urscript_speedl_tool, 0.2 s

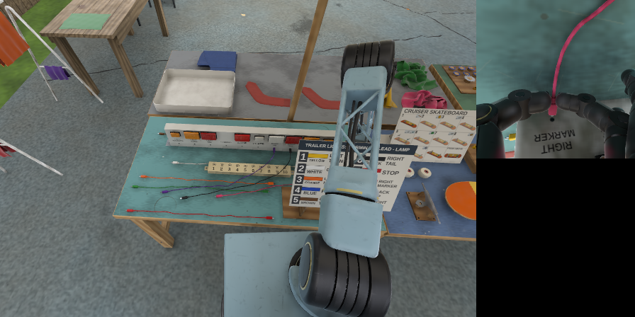R 468 1030 680, -17 92 35, -98 -19 1, 4, tips 0 -17 158, 30 94 177, 0 10 161, -30 93 177. Base. Head -2 57. Camera 1908, 0 83 55, 100 0 0

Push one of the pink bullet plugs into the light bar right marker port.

speedl(in_tool([-0.027, 0.009, 0.000, 0.03, 0.06, 0.09]), a=5)
rq_move(255)
set_thumb([0.000, 0.000, 0.000])
set_index([0.000, 0.000, 0.000])
set_middle([0.000, 0.000, 0.000])
set_ring([0.000, 0.000, 0.000])
set_base([0.000, 0.000, 0.00])
set_head([0.00, 0.00])
